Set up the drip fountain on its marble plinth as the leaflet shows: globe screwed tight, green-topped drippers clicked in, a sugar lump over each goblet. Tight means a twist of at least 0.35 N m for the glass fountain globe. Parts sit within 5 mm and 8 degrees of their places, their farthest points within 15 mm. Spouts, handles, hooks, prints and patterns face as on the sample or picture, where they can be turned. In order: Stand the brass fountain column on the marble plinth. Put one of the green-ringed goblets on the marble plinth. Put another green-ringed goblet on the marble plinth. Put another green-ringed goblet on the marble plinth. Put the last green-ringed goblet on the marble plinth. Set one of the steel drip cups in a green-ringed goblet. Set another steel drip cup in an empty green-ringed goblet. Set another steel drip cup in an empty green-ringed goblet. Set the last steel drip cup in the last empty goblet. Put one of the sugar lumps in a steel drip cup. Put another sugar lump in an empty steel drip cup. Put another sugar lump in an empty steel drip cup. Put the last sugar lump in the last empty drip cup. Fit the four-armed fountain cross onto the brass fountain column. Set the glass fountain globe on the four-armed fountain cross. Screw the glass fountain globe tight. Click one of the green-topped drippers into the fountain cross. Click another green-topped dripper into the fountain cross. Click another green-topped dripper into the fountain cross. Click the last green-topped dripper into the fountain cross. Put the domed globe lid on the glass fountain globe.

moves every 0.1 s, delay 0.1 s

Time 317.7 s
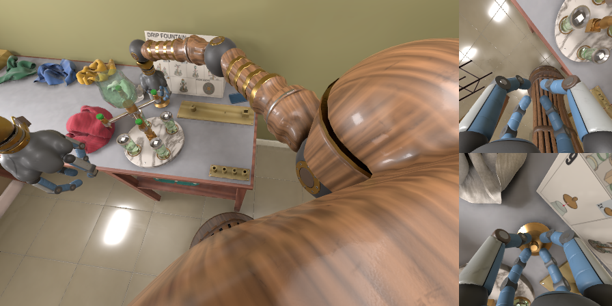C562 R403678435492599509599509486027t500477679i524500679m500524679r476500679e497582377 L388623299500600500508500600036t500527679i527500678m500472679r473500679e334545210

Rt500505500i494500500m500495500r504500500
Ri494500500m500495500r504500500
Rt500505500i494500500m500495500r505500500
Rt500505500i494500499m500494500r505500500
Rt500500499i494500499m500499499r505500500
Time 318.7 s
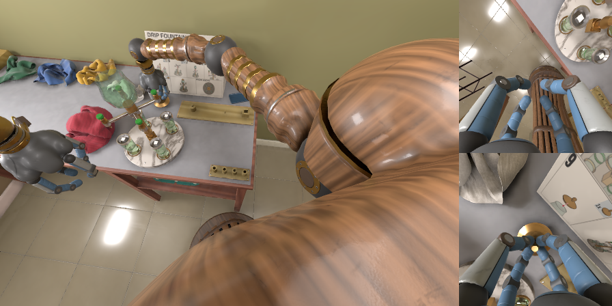C562 R403675435492599509599509486013t500484678i515500679m500517679r482500678e498580377 L388623299500600500508500600036t500527679i527500678m500472679r473500679e334545210

R502456498
R502449497m500480488
R502447494
R501447492
R501447491
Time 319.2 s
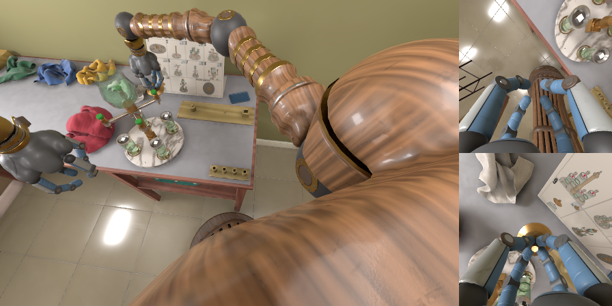C562 R403648433492599510599509486013t500484678i515500679m500516678r482500678e504565382 L387623299500600500508500600036t500527679i527500678m500472679r473500679e334545210

R501448488
R501448486
R501449484
R500450482
R500451479
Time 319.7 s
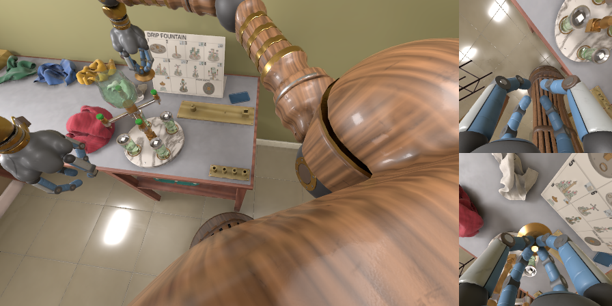C562 R403620425492599510599510486013t500484678i515500679m500516678r482500678e508549382 L387623299500600500508500600036t500527679i527500678m500472679r473500679e334545210

R500452477
R500453475
R501455473
R501456470
R501458467 L502499500
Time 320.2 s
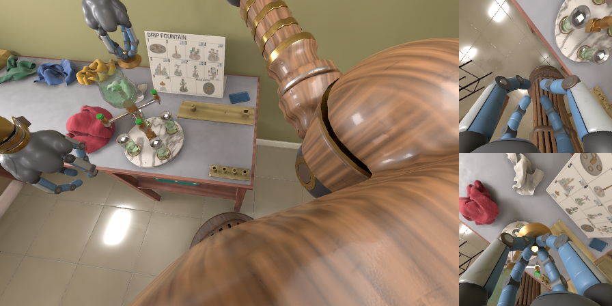C562 R402595411492599510599510486013t500484678i515500679m500516678r482500678e510534380 L387623299500600500508500600036t500527679i527500678m500472679r473500679e334545210

R502460464
R502463462
R503466459
R504470457499500500500
R506476454e501490496
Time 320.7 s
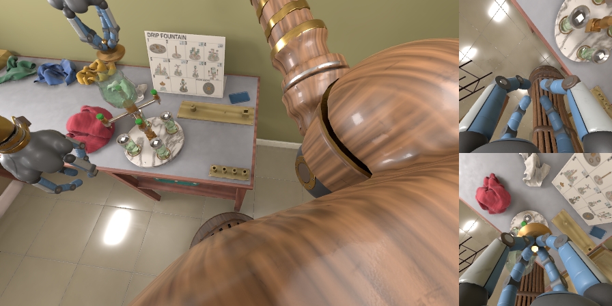C562 R402576389492599510599510486013t500484678i515500679m500516678r482500678e512522377 L388623299500600500508500600036t500527679i527500678m500472679r473500679e334545210

R507484453
R508496457
R508508464499500500500
R506514478
R503514491
